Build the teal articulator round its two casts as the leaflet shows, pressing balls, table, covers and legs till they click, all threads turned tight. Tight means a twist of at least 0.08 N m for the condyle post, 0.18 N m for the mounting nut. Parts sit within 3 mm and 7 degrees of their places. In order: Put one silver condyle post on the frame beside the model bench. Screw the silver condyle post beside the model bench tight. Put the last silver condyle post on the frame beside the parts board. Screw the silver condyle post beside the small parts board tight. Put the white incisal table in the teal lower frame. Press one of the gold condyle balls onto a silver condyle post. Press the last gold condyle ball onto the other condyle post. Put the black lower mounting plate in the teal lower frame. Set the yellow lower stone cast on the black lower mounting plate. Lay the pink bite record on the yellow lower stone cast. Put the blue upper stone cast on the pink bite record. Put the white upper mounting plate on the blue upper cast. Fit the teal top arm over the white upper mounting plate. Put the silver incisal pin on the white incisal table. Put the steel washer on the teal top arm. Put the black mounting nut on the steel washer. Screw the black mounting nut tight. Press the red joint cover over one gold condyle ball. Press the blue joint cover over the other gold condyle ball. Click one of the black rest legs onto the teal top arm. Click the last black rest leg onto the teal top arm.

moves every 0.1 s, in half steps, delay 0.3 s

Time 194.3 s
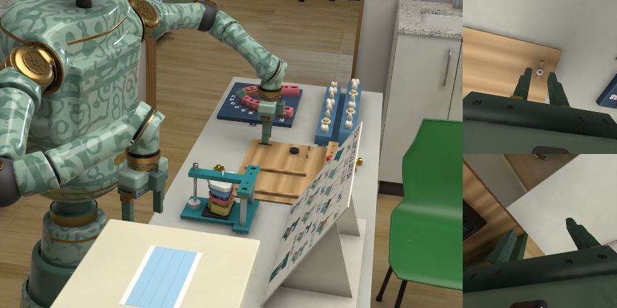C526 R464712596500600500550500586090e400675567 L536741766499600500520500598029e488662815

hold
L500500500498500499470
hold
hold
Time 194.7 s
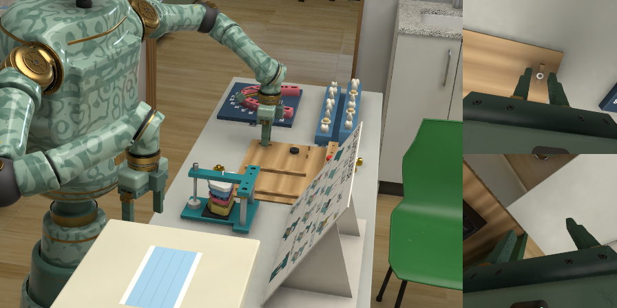C526 R464712596500600500550500586090e400675567 L536743766499600500520500598029e488663814

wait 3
L500492500
L497482497
L491458478
L485438454500498500500
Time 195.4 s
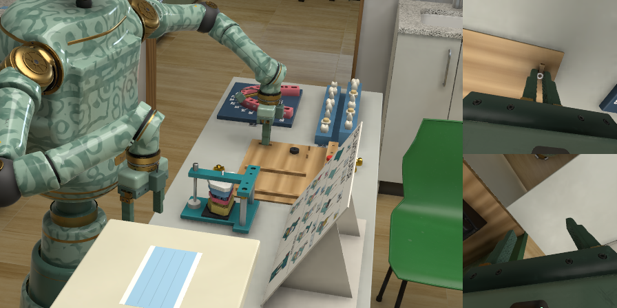C526 R464712596500600500550500586090e400675567 L536743766500600500520501598011e488663815

L476436423
L468444396
L464454384
L464460380e561520435
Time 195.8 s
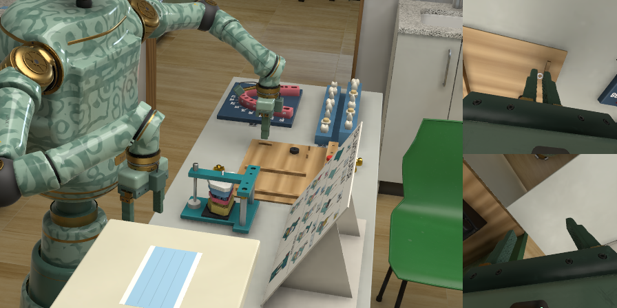C526 R464712596500600500550500586090e400675567 L534735761500600499520501598011e488661815

L462466379
L462472379500498500500
L461476376
L463476377
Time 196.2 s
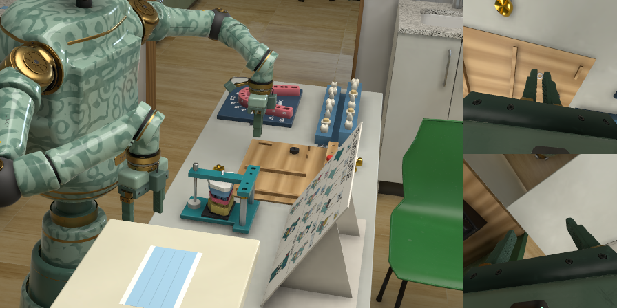C526 R464712596500600500550500586090e400675567 L527724737500600500520500598011e499666804

L461476376
L461478376
L462480379
L461480376498498499500
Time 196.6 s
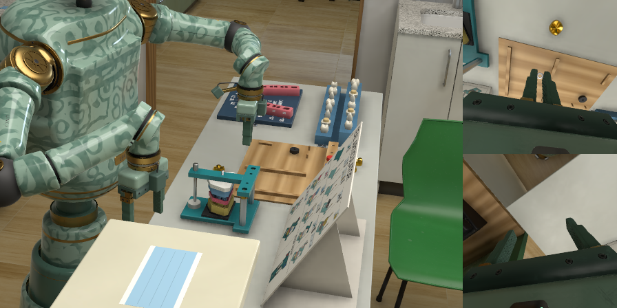C526 R464712596500600500550500586090e400675567 L519719710500600501519499598011e512668782

L462482379
L464486384
L473494413e488502412
L481500444
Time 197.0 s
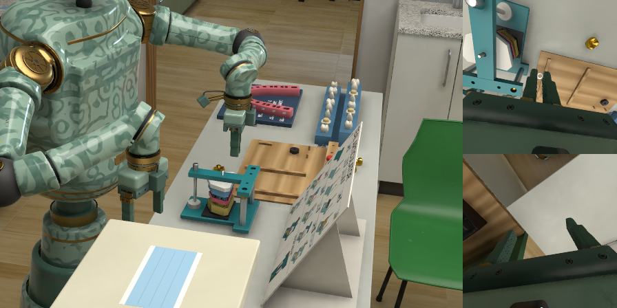C526 R464712596500600500550500586090e400675567 L510714683500600501518499598011e519665755

L492504476
L498502493
hold
hold
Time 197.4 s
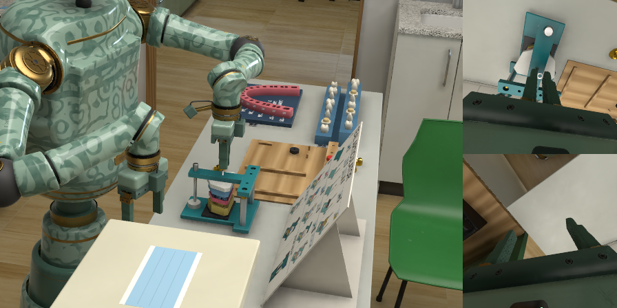C526 R464712596500600500550500586090e400675567 L504713663501600501518499598011e517664734

hold
L499504502
L499508504499500502500
L499510504
L499510502
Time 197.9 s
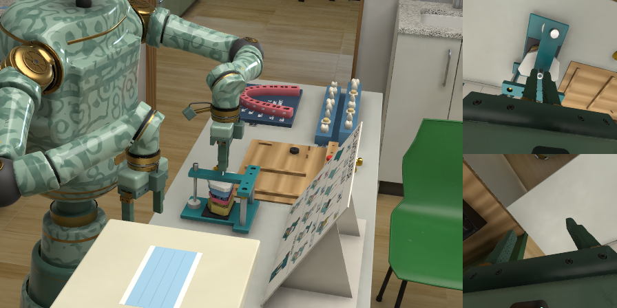C526 R464712596500600500550500586090e400675567 L504713663501600500518500598011e517665734

L499510502
L499510502
L500510500
L500510500
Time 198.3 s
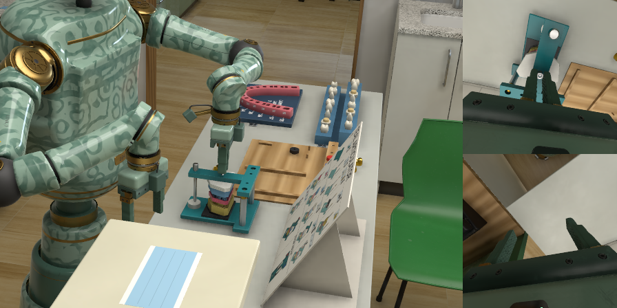C526 R464712596500600500550500586090e400675567 L504715663500600500518500598011e517667735

L498508499
L500500500
hold
hold
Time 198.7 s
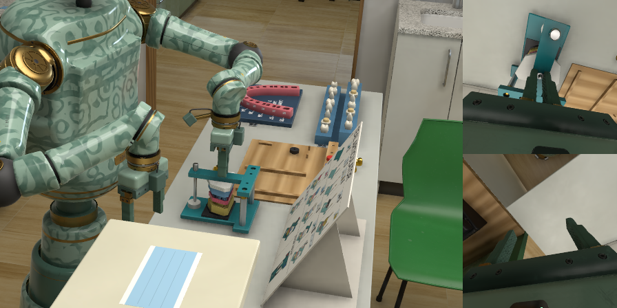C526 R464712596500600500550500586090e400675567 L504717663500600500518500598011e517668735

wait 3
L497500501500500500510
L497498501
hold
hold
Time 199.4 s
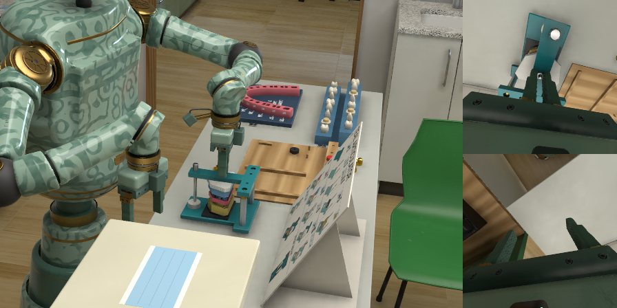C526 R464712596500600500550500586090e400675567 L504717663500600500518500598011e517668735

L500498500500500500506
hold
hold
hold
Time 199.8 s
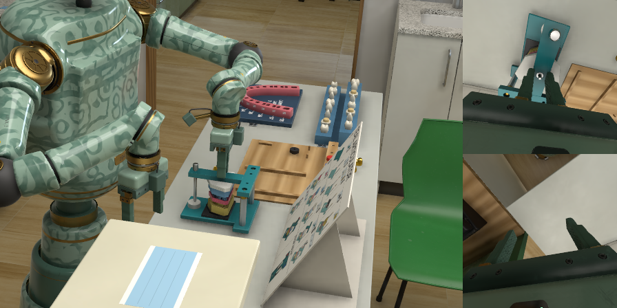C526 R464712596500600500550500586090e400675567 L504717663500600500518500598021e517667735

L499492502
L502482507500498500517
L517466530500492500500
L535456560500484500500
L552466590500480500500
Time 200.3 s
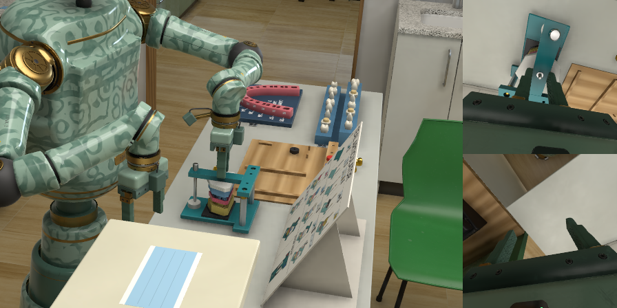C526 R464712596500600500550500586090e400675567 L504716663500600500518500598027e517667735

L560484608500478500500
L564496616500476500500
L565500616502476501500
L567502617502478501500e479504607
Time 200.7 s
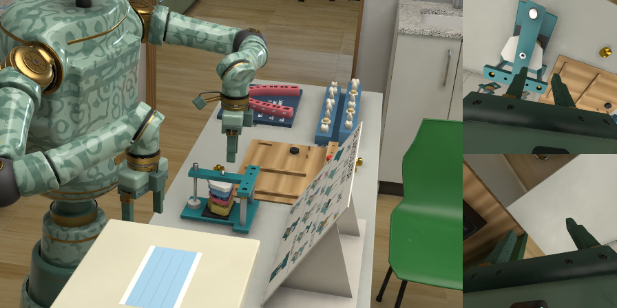C526 R464712596500600500550500586090e400675567 L511709675500600500508500600044e520661747

L568504615502478501500
L567510617502476501500
L564512614500476500500
L564518614501476498500
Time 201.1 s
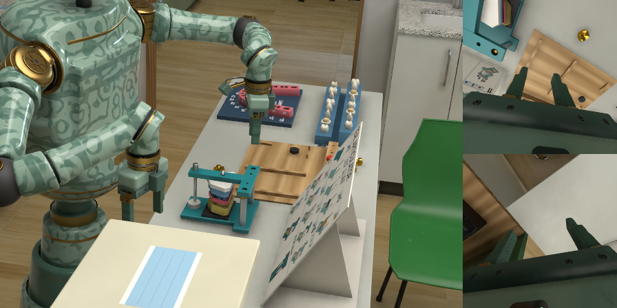C526 R464712596500600500551500586090e400675567 L525708700500600499491501600044e517660772

L563526611503476499500
L562538609502478501500
L558550603500478500500
L552570590501476498500
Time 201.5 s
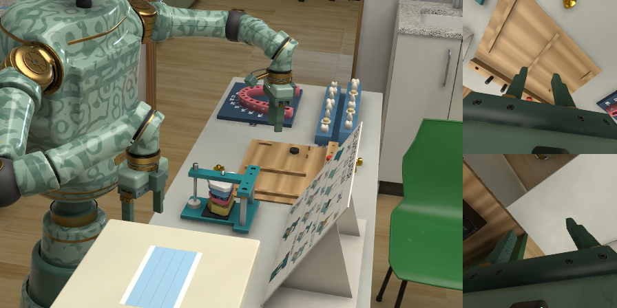C526 R464712596500600500550500586090e400675567 L542712728500600499470500596044e507661794

L543588574501478498500
L525580541501484498500
L511564517501488498500
L502534501
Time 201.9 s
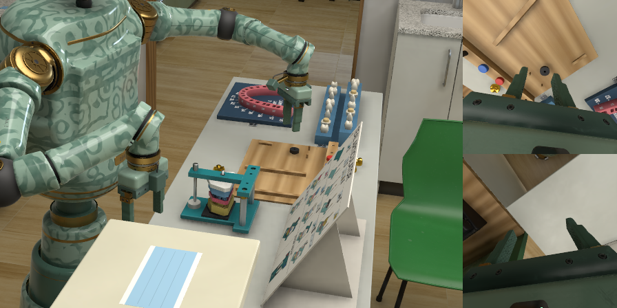C526 R464712596500600500550500586090e400675567 L553723747499600500456500590044e503664800

hold
L500500500
L500500500500498500500
hold
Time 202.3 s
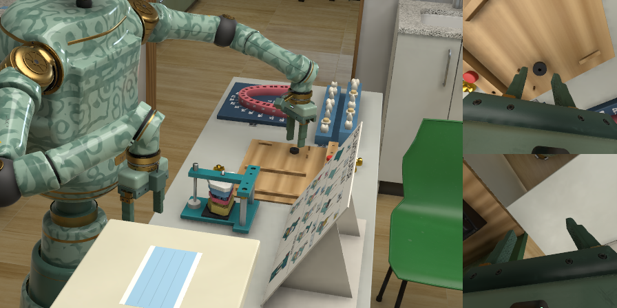C526 R464712596500600500550500586090e400675567 L556737753499600500448500585044e502668800

hold
L498514499
L496530499
L496534499
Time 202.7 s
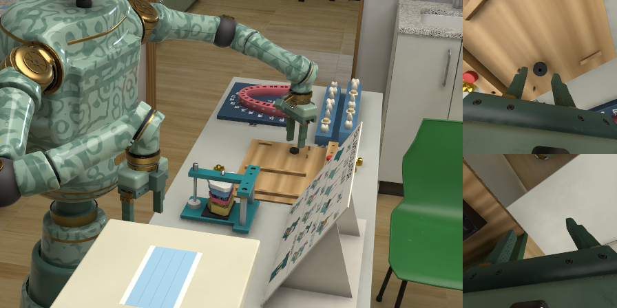C526 R464712596500600500550500586090e400675567 L556737753499600500447500585044e502668799

L500526500
L500514500502500501500
hold
hold
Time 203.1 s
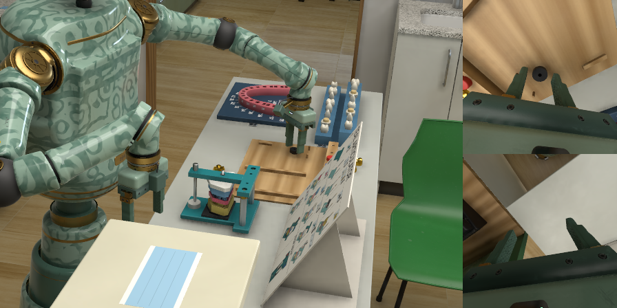C526 R464712596500600500550500586090e400675567 L556743753499600500447500585044e502671798

hold
L500500500498500499460
L498500499500500500460
L497498501500500500465
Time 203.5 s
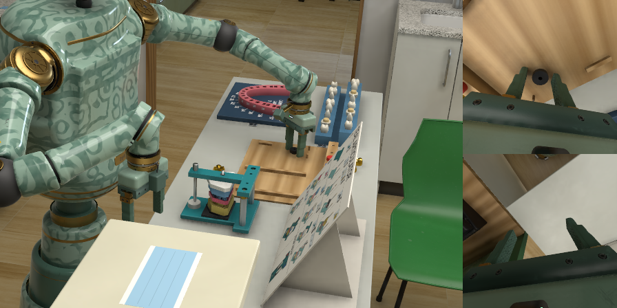C526 R464712596500600500550500586090e400675567 L556744753499600501447499585044e502671798

hold
hold
L500500500
hold
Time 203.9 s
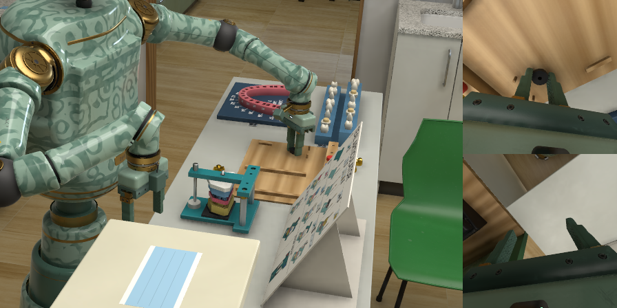C526 R464712596500600500550500586090e400675567 L556744753499600500447499585026e502671798

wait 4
L500492500
L499482497
L489458483500490500500
L475436463500478500500
L461432434500470500500
